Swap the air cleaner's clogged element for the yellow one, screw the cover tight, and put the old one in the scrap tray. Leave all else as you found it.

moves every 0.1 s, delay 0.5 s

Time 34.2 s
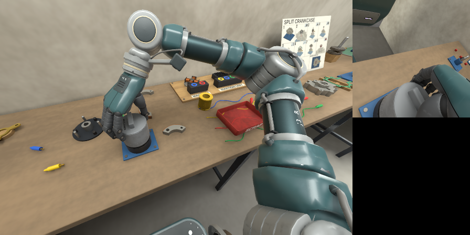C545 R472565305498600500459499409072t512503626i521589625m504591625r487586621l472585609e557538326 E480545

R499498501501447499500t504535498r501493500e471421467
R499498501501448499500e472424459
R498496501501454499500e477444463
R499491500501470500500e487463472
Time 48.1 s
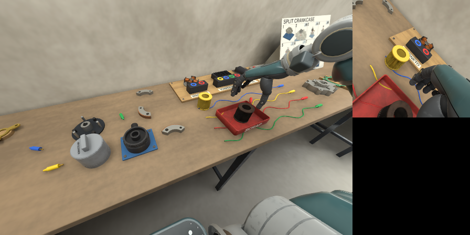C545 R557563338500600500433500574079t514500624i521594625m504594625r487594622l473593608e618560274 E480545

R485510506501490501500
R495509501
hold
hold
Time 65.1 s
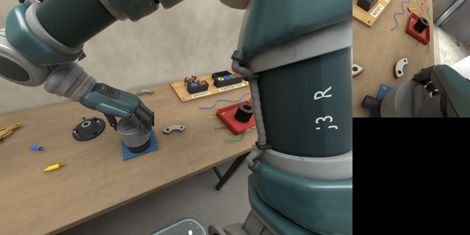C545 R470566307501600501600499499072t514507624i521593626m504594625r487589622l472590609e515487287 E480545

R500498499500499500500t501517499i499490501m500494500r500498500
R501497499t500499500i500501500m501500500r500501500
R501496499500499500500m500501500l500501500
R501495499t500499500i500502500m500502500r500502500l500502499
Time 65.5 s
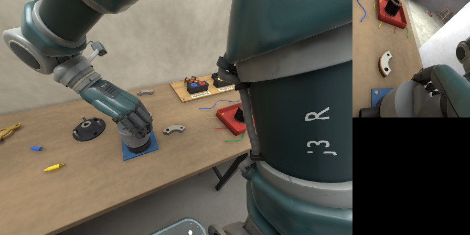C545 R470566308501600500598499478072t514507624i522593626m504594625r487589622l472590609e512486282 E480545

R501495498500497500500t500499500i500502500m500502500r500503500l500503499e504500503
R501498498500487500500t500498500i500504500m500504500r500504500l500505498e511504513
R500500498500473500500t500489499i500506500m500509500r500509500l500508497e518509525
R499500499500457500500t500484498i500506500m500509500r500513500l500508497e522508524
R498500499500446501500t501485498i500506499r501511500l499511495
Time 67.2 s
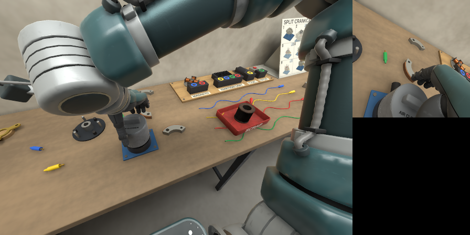C545 R469565306500600500473500596096t515488623i522606624m504606625r488607622l472604602e554495301 E480545

R502501499499450500500
R501501500499450500500
R501501500499450501500e494533518
R501501500499447500500
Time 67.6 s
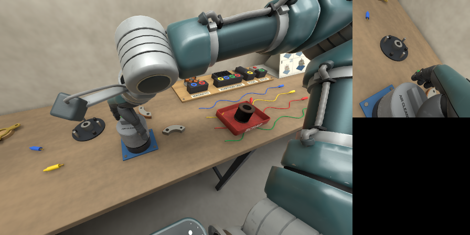C545 R470565305500600501413500550096t515488623i522606624m504606625r488607622l472604602e572513309 E480545

R502501500500442500500
R501501500500438500500e459524523
R501500500500437500500
R500500500500437500500e446511516
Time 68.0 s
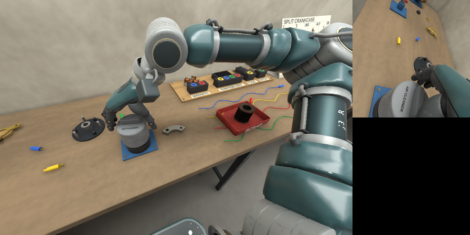C545 R470566305500600500401500483096t515488623i522606624m504606625r488607622l472604602e575528316 E480545

R500501501500437500500e445505511
R499501502500438500500e443499506
R499500501501438499500e444497502
R498500500501440499500e455469491
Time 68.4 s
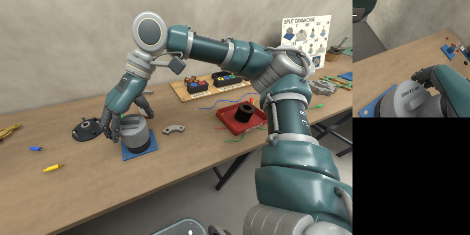C545 R471566305500600500445500416096t515488623i522606624m504607625r488607622l472604602e560537324 E480545

R498500500501444499500e466437477
R498498500501446500500e472420464
R498498500501443500500e472430459
R497500500501444500500e477452465
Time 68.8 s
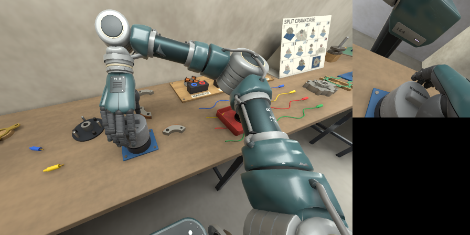C545 R471566306499600499527499404096t515488623i522606624m504607625r488607622l472604602e539538327 E480545

R498500500500454500500e486474478
R498500500500468500500
R499500499500484500500e498496497
hold
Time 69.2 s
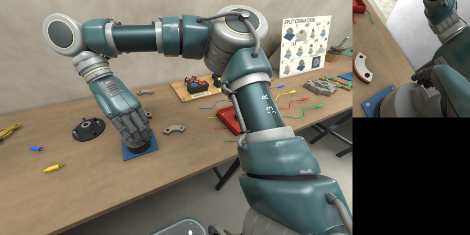C545 R471566307500600500587500451096t515488623i522606624m504607625r488607622l472604602e527512316 E480545

hold
hold
hold
hold
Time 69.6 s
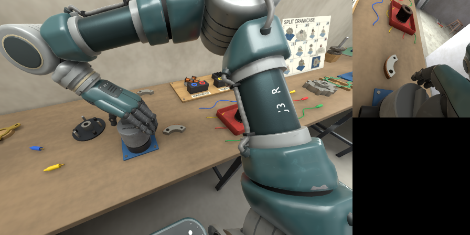C545 R471566307501600500600499497096t515488623i522606624m504607625r488607622l472604602e523505310 E480545

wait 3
Rt500508502i499494501m500498500r500498500l500498501
Rt500511502i499491501m500495500r500495500l500497502
Ri500492501
Rt500506500i500494500m500495500r500496499
Rt500504500i500495500m500495500r500496500l500497502
Rt500504500i500495500m500495500r500496500l500496502
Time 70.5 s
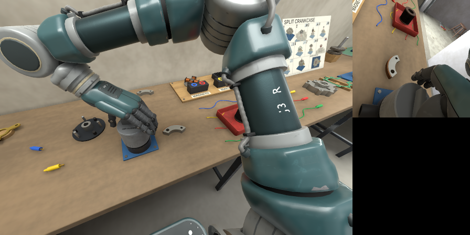C545 R471566307501600500600499497096t515490623i521604625m504606625r488606622l472604603e523505310 E480545

Rt500501500i500495500m500495500r500495500
Ri500495500m500495500l501498501
Ri500499500m500495500r499496500l501498501
Rm500495500r499495500l500497501
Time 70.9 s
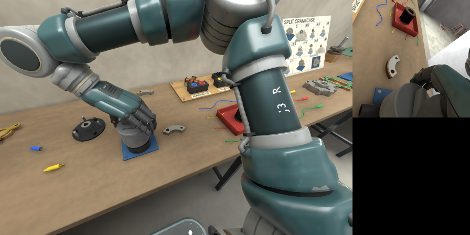C545 R471566307501600500600499497081t515500624i521593625m504599625r488600622l472601604e523505310 E480545

Ri500501500m500495500r500495500l500496502
Rt500506501i500496501m500499500r500493500l500495502
Rt501523500i500488500m500495500l500493502
Rt502538496i499480499m500490499
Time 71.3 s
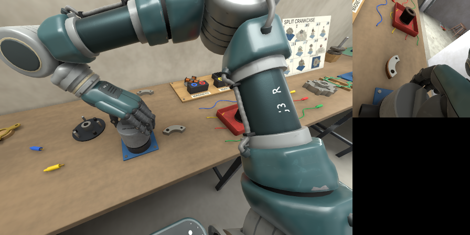C545 R471566307501600500600499497077t515500624i521590625m504593625r488594622l472597606e523505310 E480545

R500500499500501500500t502543494i499478498m500488499r500494500
R500500499500511500500t502542493i499477498m500487498
R501500499500524500500r501494500l500499500e502500500
R502500498500541500500m501487499
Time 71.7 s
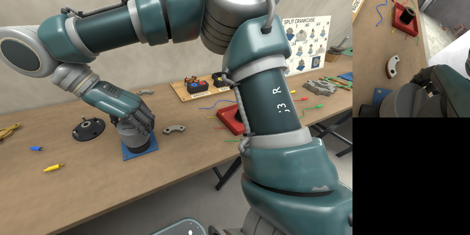C545 R471566307501600500600499497074t515502625i521589626m504592625r487587622l472590609e523505310 E480545

R502500498500554500500
R503500498500561499500
R502500497500562499500e533508511
R502500497500562499500e545521518
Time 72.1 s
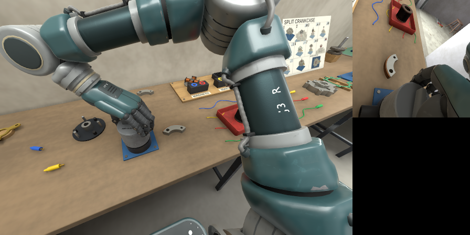C545 R471566307500600500599500487072t516504625i521589625m503591625r487587622l472587609e523505310 E480545

R501500497500562500500e555536524
R501501497500562500500e560546523
R500501497500563500500e560546515
R500501497500563500500e558531502
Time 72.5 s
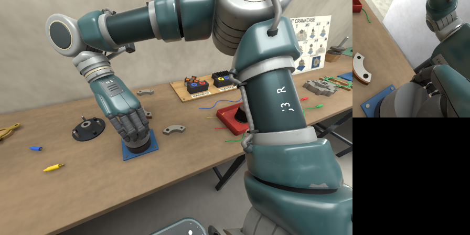C545 R472566307501600500556500417072t516504625i521589625m504592625r487587622l472586609e532506313 E480545

R499500497500563500500
R498500498501563500500e548487476
R497500498501562500500
R497500499501558500500e528464465
